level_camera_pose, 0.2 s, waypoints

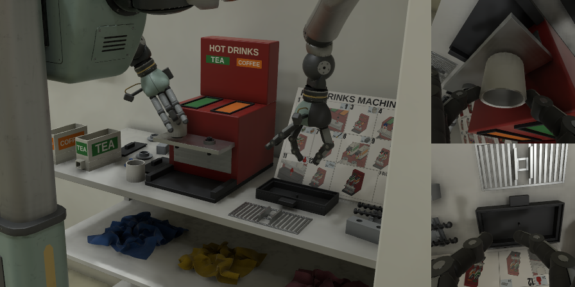R 241 428 1251, -4 100 1, -84 -3 54, 25, tips 0 -22 145, 23 103 129, 0 21 146, -23 103 129. L -107 375 1434, 50 86 5, -12 1 99, 49, tips 0 34 145, 23 -84 143, 0 -33 147, -23 -84 143. Base. Camera 576, 0 30 95, 100 -2 0
R560607563496600501416497554025t500500500i500500500m500500500r500500500 L473594609550586505488501599049t500500500i500500500m500500500r500500500 B500500500

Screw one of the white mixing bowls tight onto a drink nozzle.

R560607563496600501416496554025 L473593609550586505488501599035t500496500i500499499m500507499r500499499
